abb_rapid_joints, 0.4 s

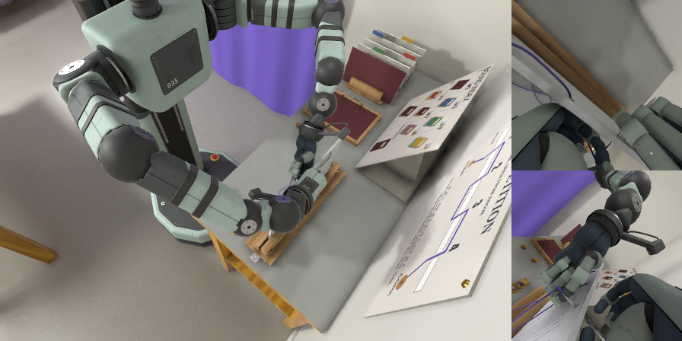R joints 110 14 32 68 -33 -45 -70, 562 6 971, -1 34 -94, -5 94 34, 11, tips 14 23 91, 14 56 92, 6 37 62, -9 34 55. L joints 90 39 87 101 43 -9 69, 521 -3 968, 14 -98 -15, -11 -16 98, 0, tips 15 -32 90, 16 -42 92, 6 -37 56, -9 -35 50. Torso joints 720. Base. Camera 678 -334 1620, -33 38 -86, 75 66 0
T_ROB_R: MoveAbsJ [110.1,14.2,31.5,67.6,-32.6,-44.5,-69.9], vmax, fine, tool0;
T_ROB_R: g_MoveTo 10.9;
T_ROB_R: Set_thumb [14.3,23.0,90.7];
T_ROB_R: Set_index [14.3,56.0,92.2];
T_ROB_R: Set_middle [5.7,36.9,62.2];
T_ROB_R: Set_ring [-8.6,33.8,55.0];
T_ROB_L: MoveAbsJ [90.3,39.4,87.1,101.4,43.2,-9.2,69.3], vmax, fine, tool0;
T_ROB_L: g_MoveTo 0.0;
T_ROB_L: Set_thumb [14.7,-31.8,90.5];
T_ROB_L: Set_index [16.0,-41.9,92.0];
T_ROB_L: Set_middle [5.5,-37.1,55.6];
T_ROB_L: Set_ring [-8.6,-35.1,49.5];
Set_torso [719.7];
Set_base [0.0,0.0,0.0];

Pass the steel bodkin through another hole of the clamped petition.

T_ROB_R: MoveAbsJ [109.8,14.3,31.7,67.2,-32.6,-45.1,-69.6], vmax, fine, tool0;
T_ROB_R: g_MoveTo 7.5;
T_ROB_R: Set_thumb [14.3,25.9,90.7];
T_ROB_R: Set_index [14.3,52.0,92.2];
T_ROB_R: Set_middle [5.7,36.9,62.3];
T_ROB_R: Set_ring [-8.6,33.8,55.1];
T_ROB_L: Set_thumb [16.7,-35.8,88.5];
T_ROB_L: Set_index [17.0,-36.9,88.0];
T_ROB_L: Set_middle [5.5,-37.1,57.7];
T_ROB_L: Set_ring [-8.6,-34.9,51.6];
